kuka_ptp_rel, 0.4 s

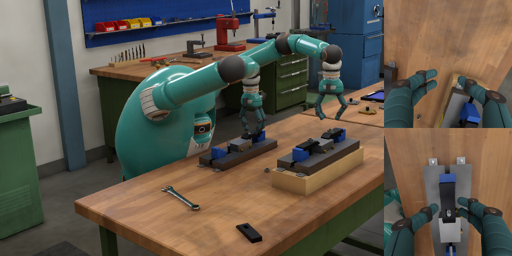R joints 138 32 -83 113 110 -77 122, 317 77 91, 0 1 -100, 97 -23 0, 36, tips 0 -27 146, 12 26 147, -12 26 147. L joints 138 57 -104 74 -62 85 40, 598 177 142, 0 0 -100, 100 -1 0, 38, tips 0 27 145, 12 -28 146, -12 -29 146. Torso joints 383. Base. Camera 1108 -1652 665, -50 82 -28, 86 51 -5

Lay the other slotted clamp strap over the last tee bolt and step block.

R: PTP_REL {A1 -1.03, A2 6.62, A3 0.88, A4 3.19, A5 0.86, A6 -1.60, A7 -6.46}
R: GRIP(47.8)
L: PTP_REL {A1 -0.36, A2 -0.22, A3 -0.07, A4 -0.09, A5 -0.02, A6 -0.22, A7 0.00}
L: GRIP(33.4)
L: SET_thumb({thumb_x 0.0, thumb_y -1.7, thumb_z -0.2})
L: SET_index({index_x 0.0, index_y 2.9, index_z -0.7})
L: SET_middle({middle_x 0.0, middle_y 3.3, middle_z 0.5})
SET_torso({t1 1.8})
